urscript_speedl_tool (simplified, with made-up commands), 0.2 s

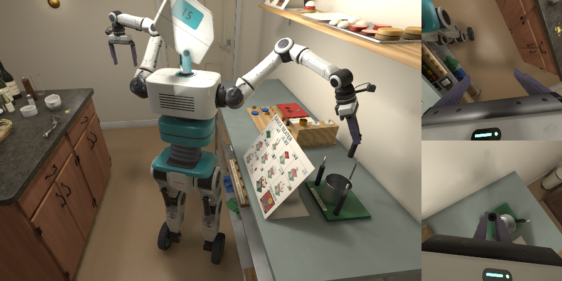R 586 551 812, 40 88 -25, -54 1 -84, 19. L -532 451 1519, 0 100 0, -96 0 27, 128. Base. Camera 835, 0 56 83, 100 1 0

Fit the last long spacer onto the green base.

right: speedl(in_tool([0.031, 0.001, 0.024, 0.00, 0.00, 0.00]), a=5)
right: rq_move(255)
left: speedl(in_tool([0.000, 0.000, 0.000, 0.00, 0.00, 0.00]), a=5)
left: rq_move(0)
set_base([0.000, 0.000, 0.00])
